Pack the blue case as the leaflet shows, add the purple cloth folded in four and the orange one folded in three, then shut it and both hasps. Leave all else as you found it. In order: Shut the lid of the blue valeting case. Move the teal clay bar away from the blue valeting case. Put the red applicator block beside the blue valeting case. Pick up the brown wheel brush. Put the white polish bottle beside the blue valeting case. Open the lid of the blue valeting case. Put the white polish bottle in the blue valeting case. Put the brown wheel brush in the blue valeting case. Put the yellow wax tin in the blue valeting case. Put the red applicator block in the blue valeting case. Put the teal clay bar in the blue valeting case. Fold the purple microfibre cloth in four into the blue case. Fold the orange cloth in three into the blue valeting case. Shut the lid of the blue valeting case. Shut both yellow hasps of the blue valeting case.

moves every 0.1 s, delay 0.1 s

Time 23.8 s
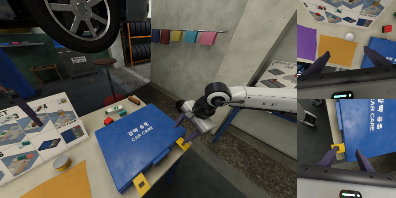C537 R542607324481597514466480592067e620532279 L395570292500600500554500584128e364530229

R553498532496514503500
R553498532495514503500
R553498532495514503500e501499498
R553498532495514502500
R553498532495514502500
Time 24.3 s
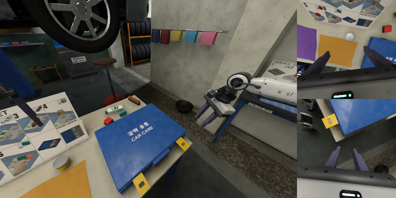C537 R572606342478597510493488599046e626534271 L395569292500600500554500584128e364530229

R551498531495513502500
R547499528496512502500
R541499525496511501500
R531499519497508500500
R521499514498506500500
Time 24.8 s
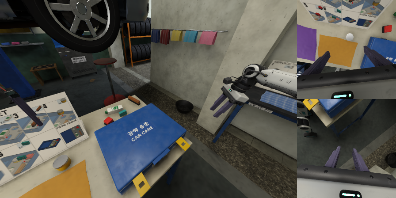C537 R599605357474596506517498599046e620535279 L395569292500600500554500584128e364529229

R511500507
hold
hold
hold
B500500505
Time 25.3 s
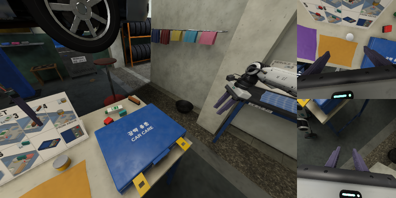C537 R605605361474597506522500598046e617536282 L395569292500600500554500584128e364529229

B500500515
B500500526
R498499501 L499500499 B500500535
B500500544
B500500553
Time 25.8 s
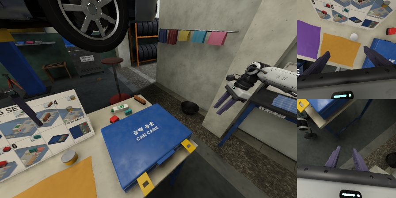C537 R605605361475597506522500598046e617536282 L395569292500600500554500584128e364529229

B500500560
R499500501 L499500499 B500500566
B500500571
B500500575
B500500577
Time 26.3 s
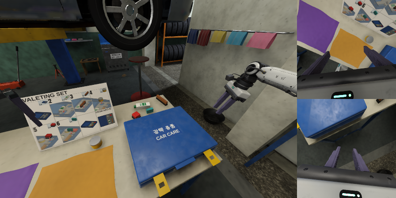C537 R604605361475597505522500598046e617535283 L395569291500600500554500584128e364530228

B500500577
B500500576
B500500574
B500500571
B500500566
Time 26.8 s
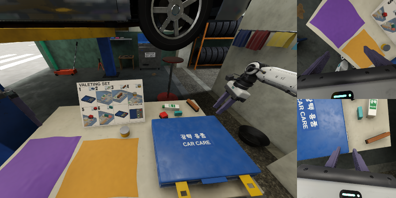C537 R604605361475597505522500598046e617536283 L395569291501600500554500584128e364530228

B500500559
B500500551
R501500500 B500500543
L501500501 B500500535
R501500499 B500500525
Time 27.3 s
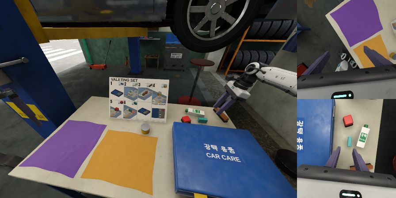C537 R605605361475597505522500598046e617535283 L395569291501600500554500584128e364530228

B500500514
R502500499 L501500501
hold
hold
hold
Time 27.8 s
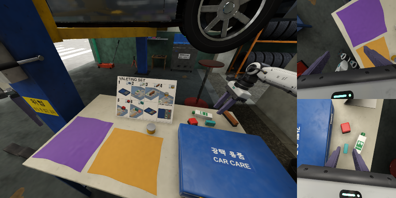C537 R605605361475597506522500597046e617535282 L395569292501600500554500584128e364529229

R500516500
R500532500
R500540501
R500541501
R500537500
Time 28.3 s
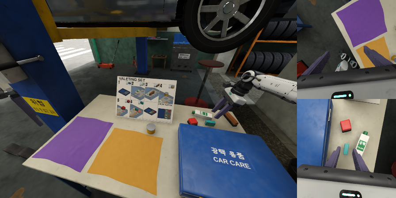C537 R605616361475597506522500598046e616540283 L395569292500600500554500584128e364529229

R499531500
R499525500
R500520500
R500511501
hold
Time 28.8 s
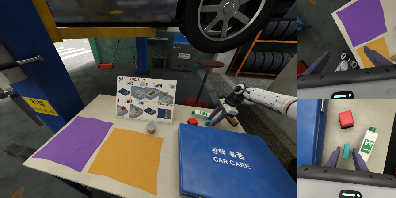C537 R605633361475597506522500598046e614547286 L395569292500600500554500584128e364529229

R501500500
hold
R500500499500500500460
R500500499500500500460
R500500500500500500460
R500500500500500500466
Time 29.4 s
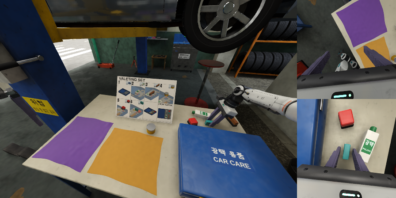C537 R605633361475597506522500598034e614548286 L395569292500600500554500584128e364529229

R500500500
hold
R500497500
R500482500
R498466500
R488457501
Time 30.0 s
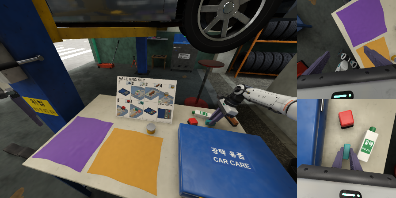C537 R605630361475597506522500598021e614546285 L395569292500600500554500584128e364529229

R476458502
R460471503e498484503 Le500500500
R446484504e492489508
R439491504e488494512
R438492504e484493515
